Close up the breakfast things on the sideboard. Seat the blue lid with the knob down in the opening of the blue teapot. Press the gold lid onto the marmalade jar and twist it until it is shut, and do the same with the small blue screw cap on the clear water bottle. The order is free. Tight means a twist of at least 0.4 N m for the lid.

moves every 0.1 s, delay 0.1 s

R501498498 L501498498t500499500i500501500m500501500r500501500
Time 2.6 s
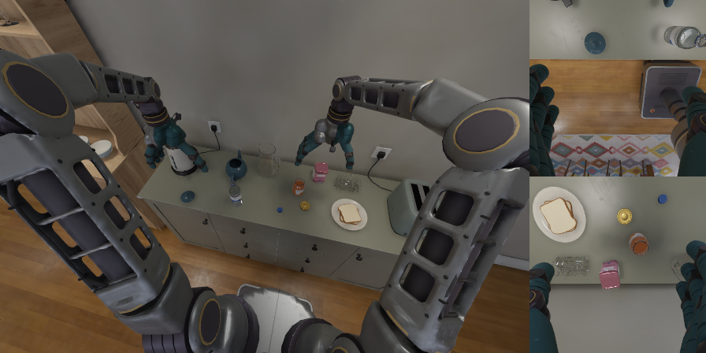C552 R570674414500600500403500523202t500381732i537616735m500616735r463616735e593553309 L404673405500600499597500477202t500620732i537383734m500383734r463383734e418536305

Rt500506500i500494500m500494500r500494500 L501499499t500494500i500506500m500506500r500506500
Rt500511500i500489500m500489500r500489500 L500500499t500488500i500512500m500512500r500512500
R501499499t500511500i500489500m500489500r500489500 L500502500t500489500i500512500m500512500r500512500
Rt500509499i500489499m500489499r500489499 L499503500t500490500i500511500m500511500r500511500
Rt500507499i500489499m500489499r500489499 L499504500t500493500i500511500m500511500r500511500
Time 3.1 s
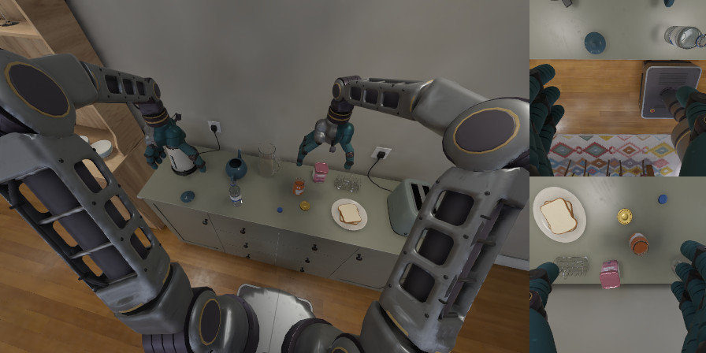C552 R570674414500600500403500523185t500392732i537605735m500605735r463605735e593553309 L404675405500600499597500476184t500608732i537396735m500396735r463396735e418536307

Rt500506500i500489500m500489500r500489500 L498505500t500494500i500511500m500511500r500511500
Rt500506500i500488500m500488500r500488500 L498507500t500494500i500511500m500511500r500511500
Rt500508500i500487500m500487500r500487500 L497508500t500493500i500511500m500511500r500511500
Rt500508500i500488500m500488500r500488500 L497509500t500492500i500511500m500511500r500511500
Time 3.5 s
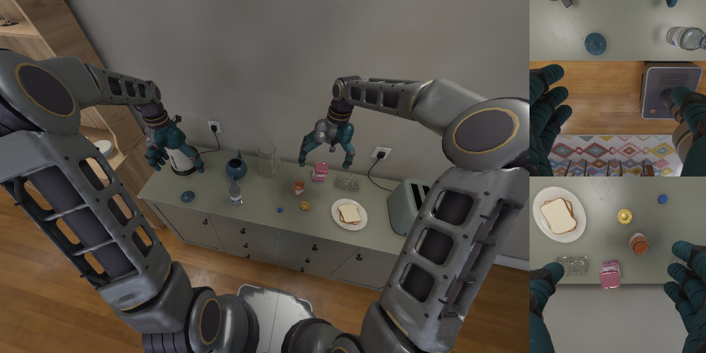C552 R570674414500600500403500523163t500399732i537590735m500590735r463590735e593553309 L403678406500600499597499477163t500600733i537409735m500409735r463409735e418538309

Rt500509499i500488500m500488500r500488500 L496511501t500491499i500511500m500511500r500511500
Rt500509499i500487500m500487500r500487500 L496512502t500491499i500511500m500511500r500511500
Rt500510500i500488500m500488500r500488500 L496513502t500491499i500512500m500512500r500512500
Rt500511500i500488500m500488500r500488500 L496514502t500490500i500512500m500512500r500512500
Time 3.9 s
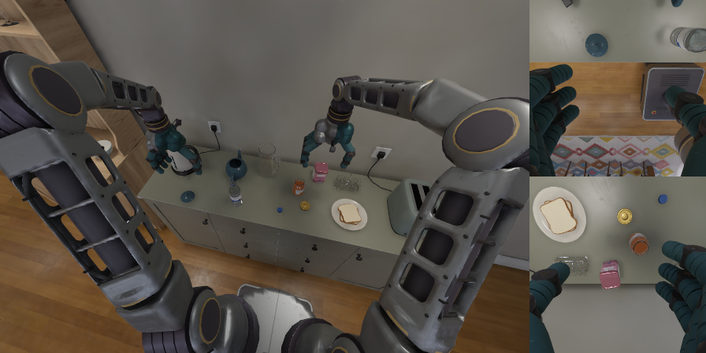C552 R570674414500600500403500523137t500410732i537575734m500575734r463575734e593553309 L401684407500600499597499476139t500590732i537423735m500423735r463423735e417540313

Rt500511500i500488500m500488500r500488500 L495515502t500490500i500512500m500512500r500512500
Rt500511500i500488500m500488500r500488500 L494515502t500489500i500512500m500512500r500512500
Rt500512500i500489500m500489500r500489500 L495516502t500489500i500512500m500512500r500512500
Rt500512500i500495500m500495500r500495500 L495517502t500489500i500512500m500512500r500512500
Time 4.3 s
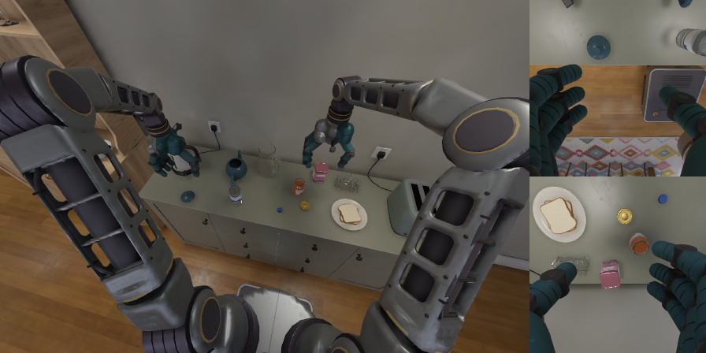C552 R570674414500600500403500523111t500421732i537561734m500561734r463561734e593553309 L398691409500600499597499476114t500579732i537437735m500437735r463437735e416543317

Rt500511500i500496500m500496500r500496500 L495516503t500489500i500512500m500512500r500512500
Rt500512500 L494516503t500488500i500512500m500512500r500512500
Rt500512500 L494515503t500488500i500505500m500505500r500505500
Rt500502500i500497500m500497500r500497500 L495515502t500488500i500505500m500505500r500505500
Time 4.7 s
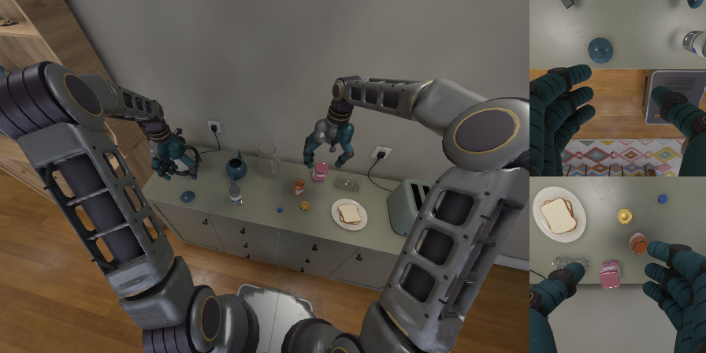C552 R570674414500600500403500523093t500435732i537556734m500556734r463556734e593553308 L396699410501600498597499477087t500566732i537451735m500451735r463451735e415547322

Rt500507499i500495499m500495499r500495499 L495516502t500488500i500504500m500504500r500504500
Rt500503500i500500501m500500501r500500501 L495516502t500488500
Rt500507499i500498500m500498500r500498500 L495516502501499501500t500494500i500501500m500501500r500501500
Rt500502500i500503500m500503500r500503500 L495516503t500495499i500504499m500504499r500504499
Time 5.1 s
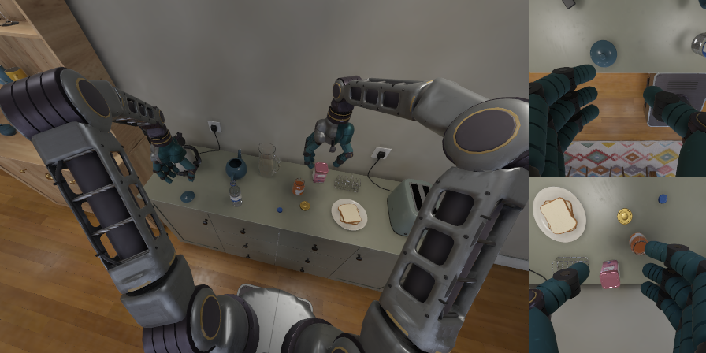C552 R570674414500600500403500523084t500441732i537554735m500554735r463554735e593553308 L393707412501600498597499477069t500553732i537456735m500456735r463456735e414551327

L495516503t500498500i500501500m500501500r500501500
Ri500502500m500502500r500502500 L494516502t500498500i500501500m500501500r500501500
L494516502t500492498i500503499m500503499r500503499
L494516502t500498500i500499500m500499500r500499500
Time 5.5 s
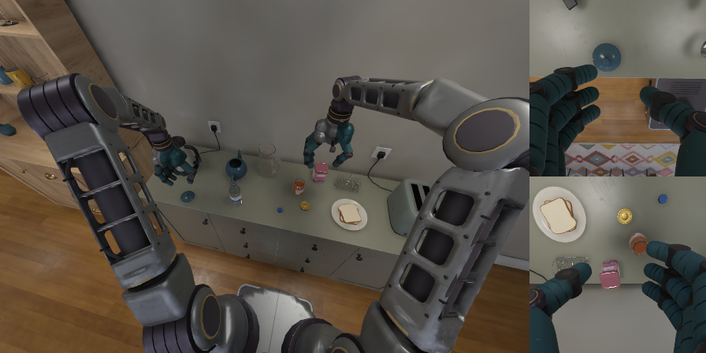C552 R570674414500600500403500523084t500443731i537555734m500555734r463555734e593553308 L391715414500600499597500477065t500550732i537457735m500457735r463457735e413556331

L495515503t500498500i500501500m500501500r500501500
L495516503t500500501i500498501m500498501r500498501
L495516503
L495516502i500499500m500499500r500499500
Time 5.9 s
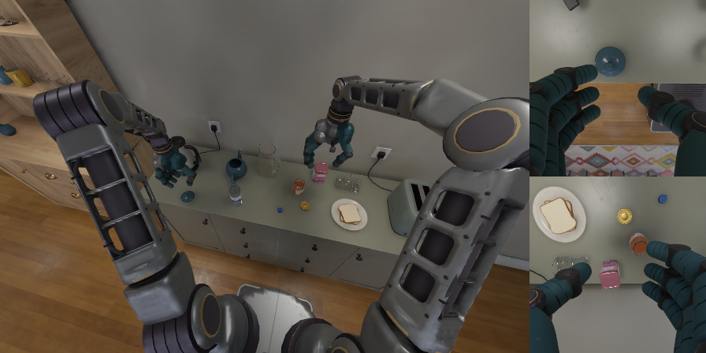C552 R570674414500600500403500523084t500443731i537555734m500555734r463555734e593553308 L388723415500600499597500477062t500547732i537457735m500457735r463457735e412561336

L495515502
L495514502
L496514502
L497512501
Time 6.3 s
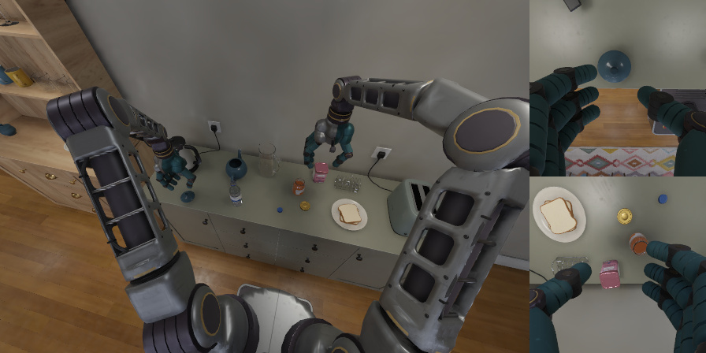C552 R570674413500600500403500523084t500443731i537555734m500555734r463555734e593553308 L386730417500600499597500477062t500547732i537457735m500457735r463457735e410567340

L499512500
L499510500
L499509499
L500507499
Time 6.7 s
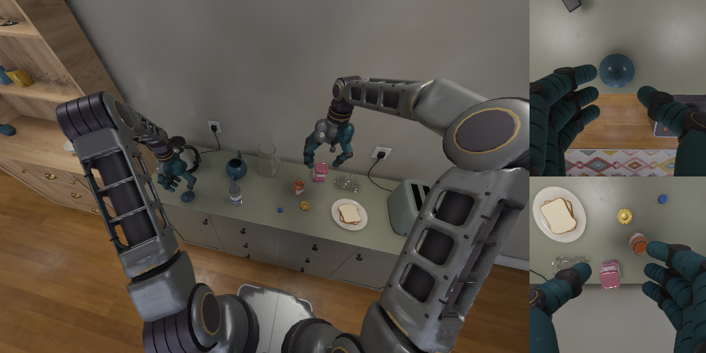C552 R570674413500600500403500523084t500443731i537555734m500555734r463555734e593553308 L385736418500600499597500477062t500547732i537457735m500457735r463457735e409570342

L500506499
L501504499e496507503
L500503498501500500500e496506502
L500502498e499505503
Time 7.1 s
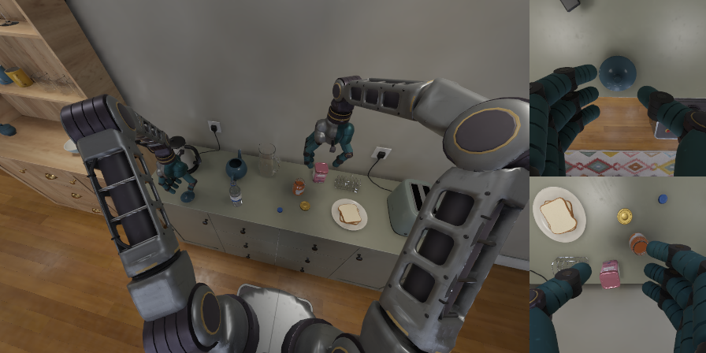C552 R570674413500600500403500523084t500443731i537555734m500555734r463555734e593553308 L385740418500600499597500477062t500547732i537457735m500457735r463457735e408572342

L501501499e500506504
L502500499e500505504
L501499499
hold
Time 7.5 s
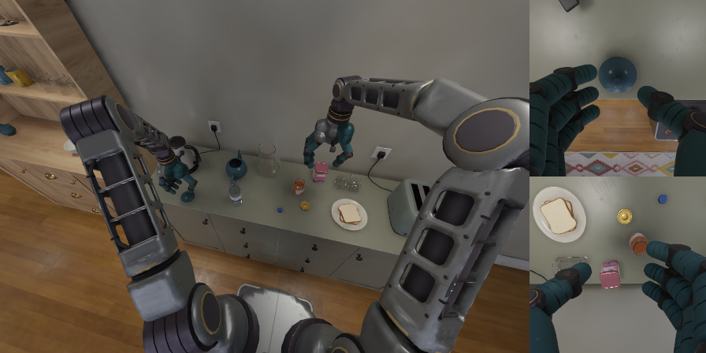C552 R570674413500600500403500523084t500443731i537555734m500555734r463555734e593553308 L385741417500600500597500477062t500547732i537457735m500457735r463457735e408572343

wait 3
R501498498
R502497497 L502496498
hold
hold
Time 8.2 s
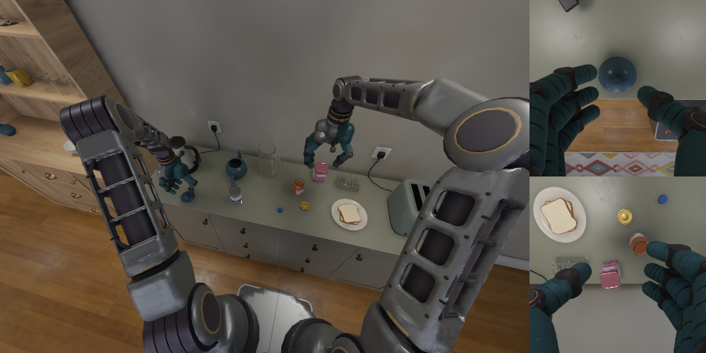C552 R570674413500600500403500523084t500443731i537555734m500555734r463555734e594552308 L385741417500600500597500477062t500547732i537457735m500457735r463457735e408572343

R501498498
hold
Lt500499500i500501500m500501500r500501500
L501502498t500494500i500507500m500507500r500507500
L501508498t500488500i500512500m500512500r500512500
L500514499t500488500i500512500m500512500r500512500
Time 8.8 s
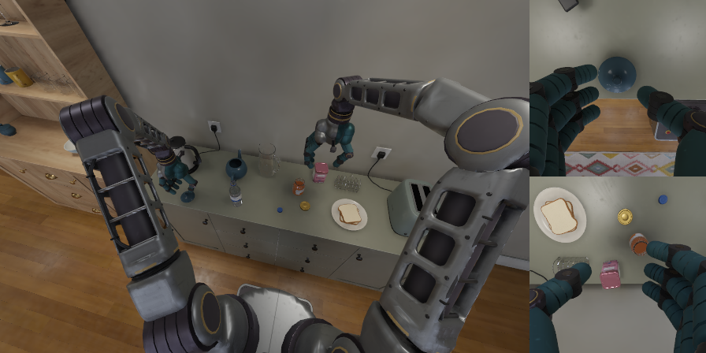C552 R570674413500600500403500523084t500443731i537555734m500555734r463555734e594552308 L385742417500600500597500477056t500544732i537460735m500460735r463460735e408573343

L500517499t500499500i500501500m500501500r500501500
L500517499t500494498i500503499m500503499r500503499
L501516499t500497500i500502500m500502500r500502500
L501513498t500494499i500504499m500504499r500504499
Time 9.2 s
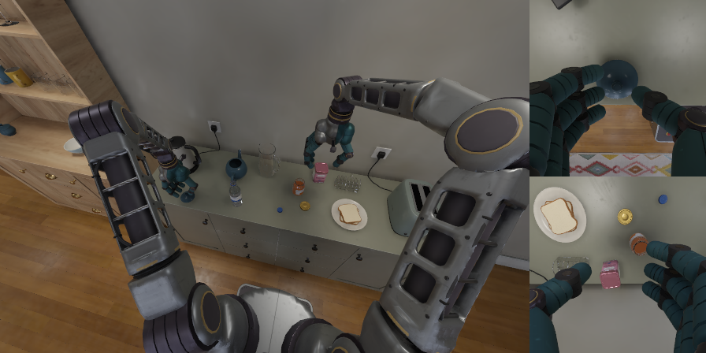C552 R570674413500600500403500523084t500443731i537555734m500555734r463555734e594552308 L385750417500600499597499477041t500536731i537467734m500467734r463467734e407579347

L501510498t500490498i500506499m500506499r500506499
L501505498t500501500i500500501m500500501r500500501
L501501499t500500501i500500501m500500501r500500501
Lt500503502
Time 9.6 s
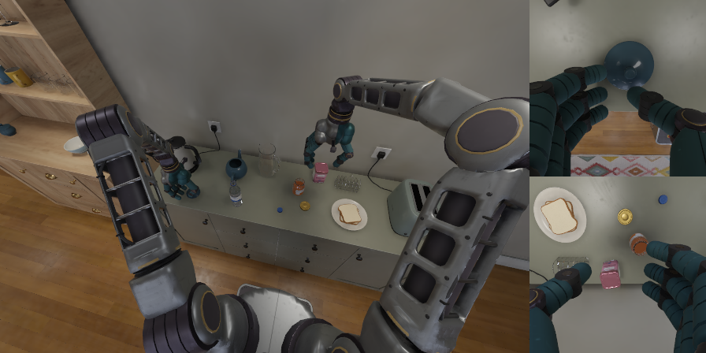C552 R570674413500600500403500523084t500443731i537555734m500555734r463555734e594552308 L385754417500600500597500477031t500530730i537471734m500471734r463471734e407581348

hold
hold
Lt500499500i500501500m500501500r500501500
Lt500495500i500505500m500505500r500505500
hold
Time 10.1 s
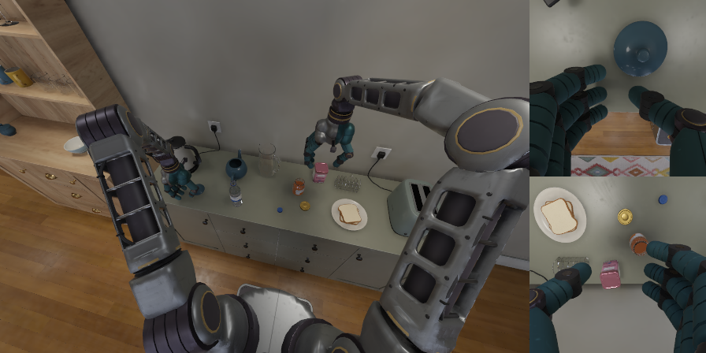C552 R570674413500600500403500523084t500443731i537555734m500555734r463555734e594552308 L385754417500600500597500477033t500532732i537471735m500471735r463471735e407581348

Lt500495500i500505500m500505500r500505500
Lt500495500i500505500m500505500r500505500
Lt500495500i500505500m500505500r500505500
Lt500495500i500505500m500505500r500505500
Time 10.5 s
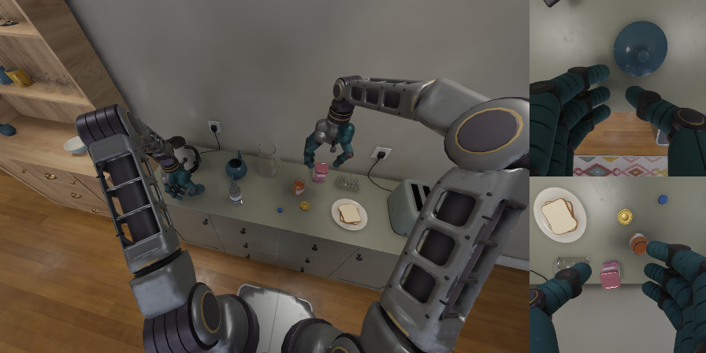C552 R570674413500600500403500523084t500443731i537555734m500555734r463555734e594552308 L385754417500600500597500477021t500526732i537477735m500477735r463477735e407581348

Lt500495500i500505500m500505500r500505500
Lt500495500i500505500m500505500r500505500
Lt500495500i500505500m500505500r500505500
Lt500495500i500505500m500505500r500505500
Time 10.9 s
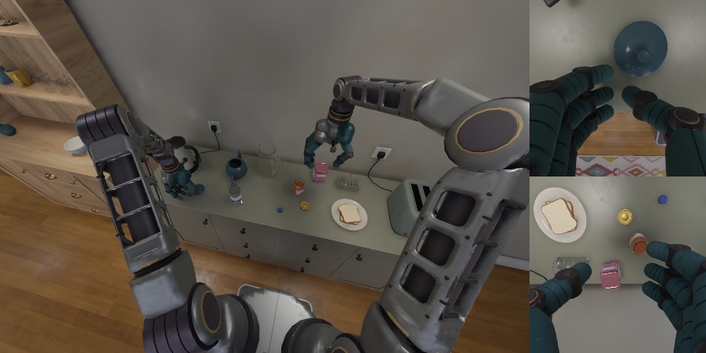C552 R570674413500600500403500523084t500443731i537555734m500555734r463555734e594552308 L385754417500600500597500477009t500520732i537483735m500483735r463483735e407581348

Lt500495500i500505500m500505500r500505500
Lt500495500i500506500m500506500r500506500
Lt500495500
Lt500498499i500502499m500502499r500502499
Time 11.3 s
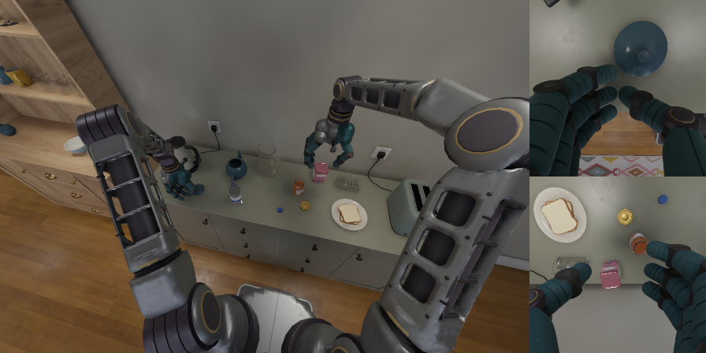C552 R570674413500600500403500523084t500443731i537555734m500555734r463555734e594552308 L385754417500600500597500477000t500515732i537489735m500488735r463489735e407581348

Lt500496499i500502499m500503499r500502499
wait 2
L501491499t500498499m500503499
L502483500t500505500i500493501m500496500r500493501
L508475507t500514500i500484501m500491499r500484501
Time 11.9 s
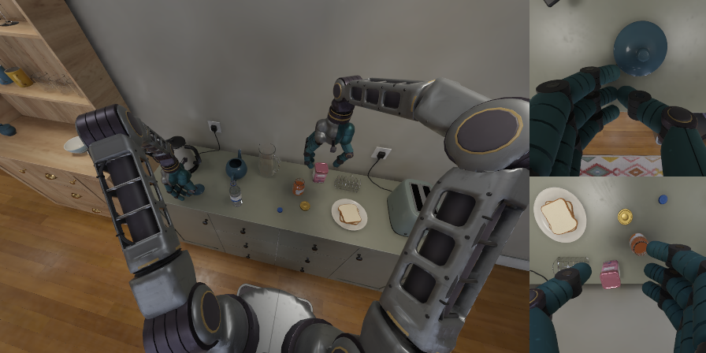C552 R570674413500600500403500523084t500443731i537555734m500555734r463555734e594552308 L385752417500600500597500477000t500513732i537491734m500488735r463491734e408579347

L515471514t500516500i500481500m500491499r500481500
L522467522t500515500i500485500m500485500r500485500
L526469525
L522482522t500505500
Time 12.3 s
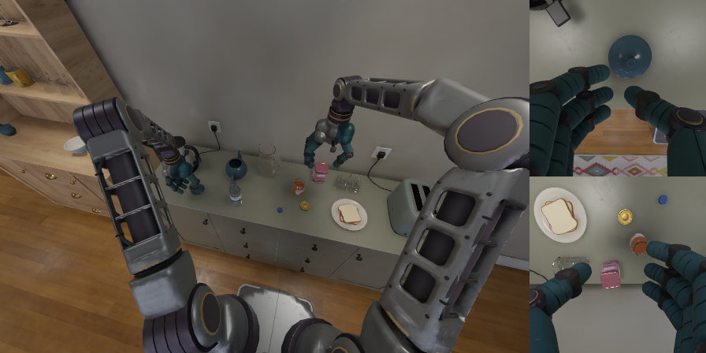C552 R570674413500600500403500523084t500443731i537555734m500555734r463555734e594552308 L392741425500600500597500477025t500529732i537472734m500476735r463472734e414574347

L515497515
L508509506
L503511501
L501506499
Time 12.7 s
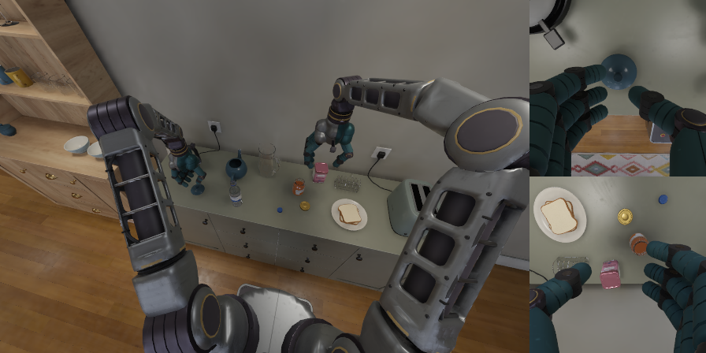C552 R570674413500600500403500523084t500443731i537555734m500555734r463555734e593552308 L397740430500600499597500477033t500532732i537471735m500471735r463471735e416577350

R501498498
hold
hold
L500504499
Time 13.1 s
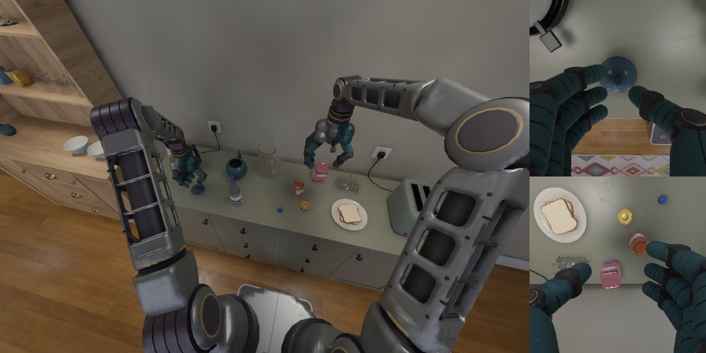C552 R570674413500600500403500523084t500443731i537555734m500555734r463555734e594552308 L397742430500600500597500477033t500532732i537471735m500471735r463471735e416577350

L500510500
L501515500
L501516500501500501500e498515508
L501516498
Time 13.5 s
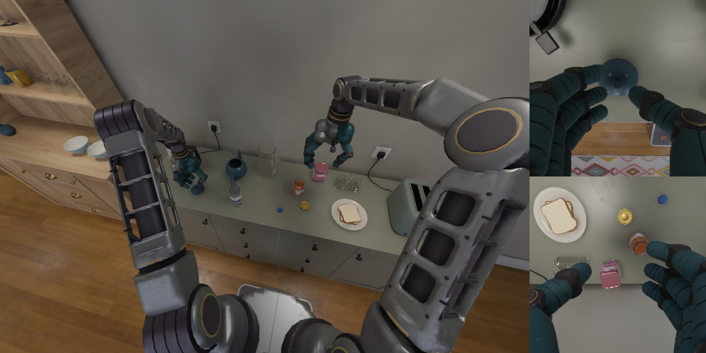C552 R570674413500600500403500523084t500443731i537555734m500555734r463555734e593552308 L397747431500600499597500477033t500532732i537471735m500471735r463471735e415582352

L501513498
L501510499
L501508499
L501504499
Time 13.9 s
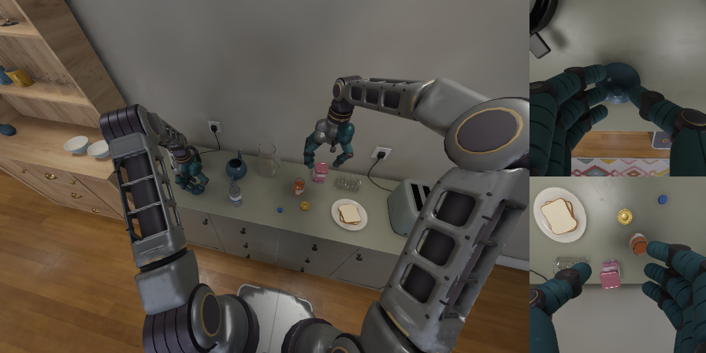C552 R570674413500600500403500523084t500443731i537555734m500555734r463555734e594552308 L397754431499600500597501477034t500532732i537471735m500471735r463471735e415585354

hold
hold
hold
Lt500495500i500505500m500506500r500505500
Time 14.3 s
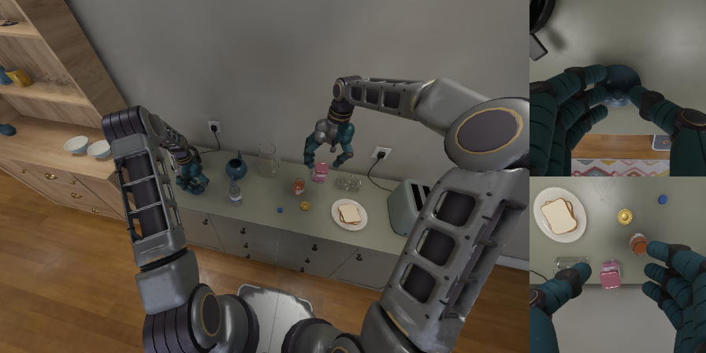C552 R570674413500600500403500523084t500443731i537555734m500555734r463555734e594552308 L397755431499600500597501477034t500532732i537471735m500471735r463471735e415585354

hold
Lt500495500i500505500m500506500r500505500
Lt500495500i500505500m500506500r500505500
Lt500495500i500505500m500506500r500505500
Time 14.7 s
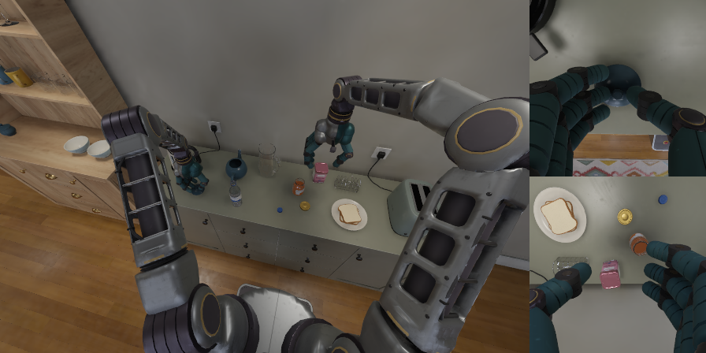C552 R570674413500600500403500523084t500443731i537555734m500555734r463555734e594552308 L397755431499600500597501477023t500528732i537475735m500476735r463475735e415585354

Lt500495500i500505500m500506500r500505500
Lt500499500i500505500m500502499r500505500
Li500505500m500501499r500505500
Li500505500r500505500
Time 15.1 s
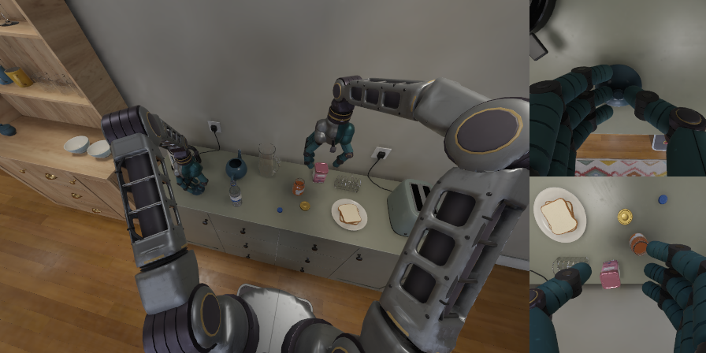C552 R570674413500600500403500523084t500443731i537555734m500555734r463555734e593552308 L397755431499600500597501477017t500525732i537481735m500479735r463481735e415585354

Li500505500r500505500
Li500505500r500505500
Li500505500r500505500
Lt500498499i500501499m500502499r500501499
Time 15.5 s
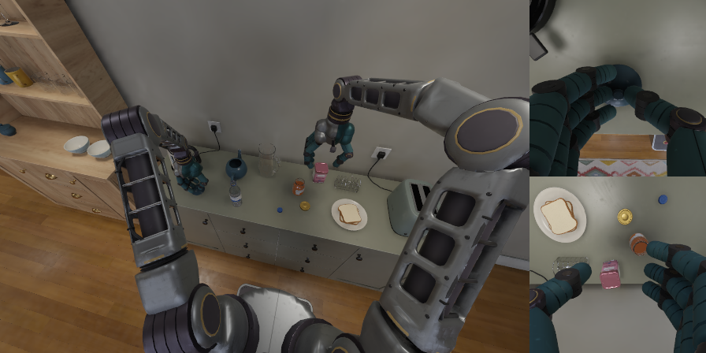C552 R570674413500600500403500523084t500443731i537555734m500555734r463555734e594552308 L397755431499600500597501477018t500525732i537487735m500479735r463487735e415585354

Lt500495498i500501499m500504499r500501499
Lt500492497i500502498m500505498r500501498
Lt500491497m500506498r500502499
hold
